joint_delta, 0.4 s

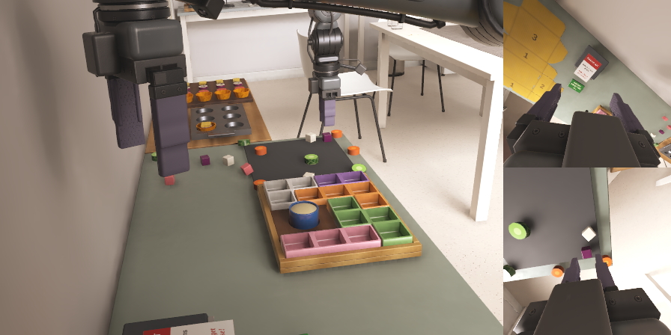R joints -39 56 -69 72 21 -9 89, -177 -463 69, 0 0 -100, -26 -97 0, 31. L joints -1 13 -24 114 25 -108 13, 394 187 337, 5 4 -100, 22 -98 -3, 94. Torso joints 752. Base. Camera 462 658 517, -32 -86 -41, -93 37 -7

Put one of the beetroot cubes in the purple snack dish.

R529445503413477533490497 B500500500
